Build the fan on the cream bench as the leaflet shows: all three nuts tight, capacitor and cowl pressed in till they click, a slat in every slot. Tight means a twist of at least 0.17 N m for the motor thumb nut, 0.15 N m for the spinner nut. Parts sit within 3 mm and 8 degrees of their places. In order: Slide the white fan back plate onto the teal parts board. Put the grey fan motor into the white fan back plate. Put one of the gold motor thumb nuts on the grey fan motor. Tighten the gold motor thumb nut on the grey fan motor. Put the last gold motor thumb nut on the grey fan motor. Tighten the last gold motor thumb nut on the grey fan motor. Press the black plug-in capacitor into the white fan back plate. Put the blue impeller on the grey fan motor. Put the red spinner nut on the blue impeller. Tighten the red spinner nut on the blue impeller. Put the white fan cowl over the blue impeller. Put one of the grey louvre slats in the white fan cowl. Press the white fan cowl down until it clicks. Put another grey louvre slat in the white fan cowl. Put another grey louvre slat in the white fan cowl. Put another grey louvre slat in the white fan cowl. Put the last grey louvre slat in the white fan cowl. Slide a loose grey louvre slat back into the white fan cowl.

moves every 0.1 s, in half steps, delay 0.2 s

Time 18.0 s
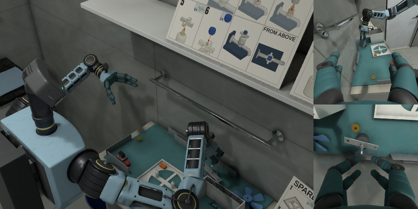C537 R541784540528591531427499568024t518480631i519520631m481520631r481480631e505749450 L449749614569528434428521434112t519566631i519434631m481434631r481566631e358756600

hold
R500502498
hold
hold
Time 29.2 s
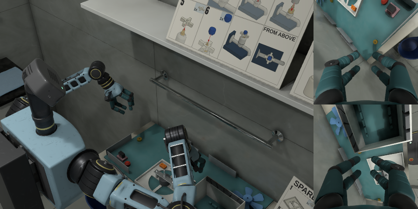C537 R521769510527594519416533456023t519481631i519520631m481519631r481481631e503731424 L453769606550587494416550521032t519524631i519476630m481476630r481524630e356751603

L534564476555554518500
L535570480553556517500
L533576484547558516500
L532580487540558516500
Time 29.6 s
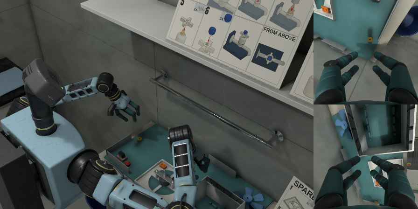C537 R523768509528594519418534453023t519481631i519520631m481519631r481481631e502730424 L458779602541590511424528558034t519525631i519475631m481475631r481525631e363752603

L527580492532550515500
L522576497525542513500
L515562501516526507500
L509548502507514503500
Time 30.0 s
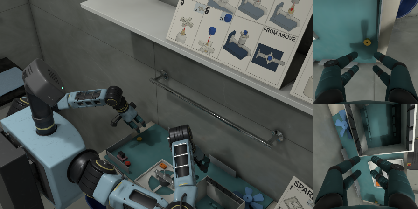C537 R523768509528594519418534453023t519481631i519520631m481519631r481481631e502730424 L463792600537591519444505583034t519525631i519475631m481475631r481525631e368754601

hold
L500514500
hold
hold
